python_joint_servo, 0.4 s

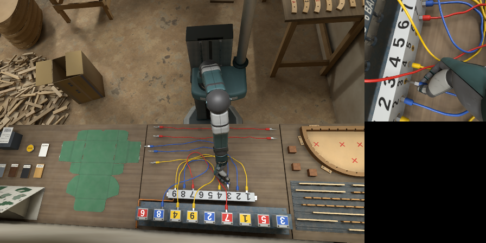R joints -8 49 120 -20 128, 587 93 33, 66 57 -49, -1 -64 -77, 1, tips 16 36 124, 16 59 126, 7 45 63. Torso joints 700. Base. Camera 755 30 1388, -37 -14 -92, -5 99 -14
arm.servo_j([-0.141, 0.858, 2.092, -0.357, 2.228])
arm.gripper.move(0.001)
arm.move_thumb(0.016, 0.036, 0.124)
arm.move_index(0.016, 0.059, 0.126)
arm.move_middle(0.007, 0.045, 0.063)
torso.move(0.700)
base.move(0.000, 0.000, 0.000)

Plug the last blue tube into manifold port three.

arm.servo_j([-0.140, 0.856, 2.065, -0.337, 2.227])
arm.gripper.move(0.000)
arm.move_thumb(0.019, 0.064, 0.112)
arm.move_index(0.021, 0.031, 0.113)
base.move(0.000, 0.000, 0.001)
